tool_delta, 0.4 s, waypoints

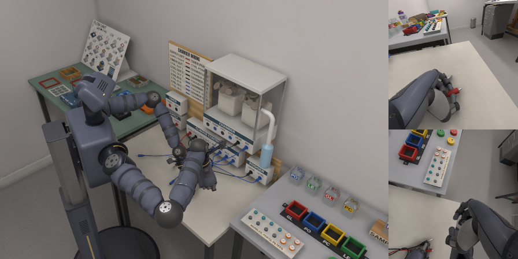R 67 1074 1028, -8 85 51, 42 50 -76, 9, tips 18 30 106, 18 64 108, 7 43 74, -10 40 66, -22 39 60. L -40 1338 1190, -25 90 -37, -82 0 57, 0, tips 19 -37 104, 18 -60 105, 6 -43 66, -10 -40 59, -21 -40 53. Base. Camera 2133, 1 61 79, 100 -1 0

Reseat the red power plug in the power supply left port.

R500500500500500500501t500501500i500500500m500500500r500500500l501501500 L504501493500500500500t500495496i501508497m500499497r500499498l500499498 B500500500
